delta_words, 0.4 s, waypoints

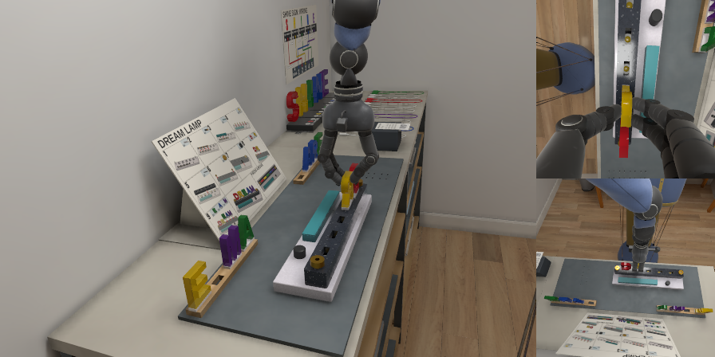R 149 384 893, -2 100 2, -92 -2 40, 10, tips 0 -16 176, 15 17 178, -15 17 178. Base. Camera 1392, -3 39 92, 100 9 0

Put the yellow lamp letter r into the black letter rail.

R right 1 down 6 close 10t500518491i500485494m500486494
